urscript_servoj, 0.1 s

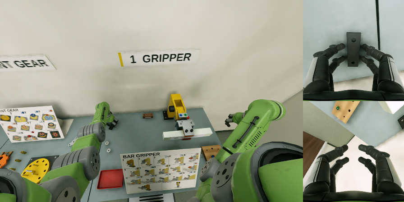R joints 50 -37 94 66 48 -131 -43, 353 -520 1065, 22 -26 -94, 77 64 0, 24, tips 19 -20 147, 18 20 147, -18 20 147, -18 -20 146. L joints 13 40 9 22 24 -83 -96, 602 315 755, 0 0 -100, 30 96 0, 40, tips 18 27 147, 18 -29 147, -18 -29 147, -18 28 147. Torso joints 770. Base. Camera 110 -8 1614, 65 -6 -76, -9 -100 0
servoj([0.8711, -0.6380, 1.6444, 1.1552, 0.8292, -2.2785, -0.7421]) # right
rq_move(206) # right
set_thumb([0.019, -0.020, 0.147]) # right
set_index([0.018, 0.020, 0.147]) # right
set_middle([-0.018, 0.020, 0.147]) # right
set_ring([-0.018, -0.020, 0.146]) # right
servoj([0.2232, 0.7005, 0.1491, 0.3782, 0.4194, -1.4541, -1.6752]) # left
rq_move(174) # left
set_thumb([0.018, 0.027, 0.147]) # left
set_index([0.018, -0.029, 0.147]) # left
set_middle([-0.018, -0.029, 0.147]) # left
set_ring([-0.018, 0.028, 0.147]) # left
set_torso([0.770])
set_base([0.000, 0.000, 0.0000])

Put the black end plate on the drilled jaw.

servoj([0.8702, -0.6381, 1.6455, 1.1548, 0.8292, -2.2795, -0.7408]) # right
set_index([0.018, 0.021, 0.147]) # right
set_middle([-0.018, 0.020, 0.146]) # right
servoj([0.2220, 0.7038, 0.1415, 0.3760, 0.4129, -1.4470, -1.6742]) # left
rq_move(201) # left
set_thumb([0.018, 0.020, 0.145]) # left
set_index([0.018, -0.018, 0.144]) # left
set_middle([-0.018, -0.018, 0.144]) # left
set_ring([-0.018, 0.018, 0.144]) # left
set_base([0.000, 0.000, 0.0002])
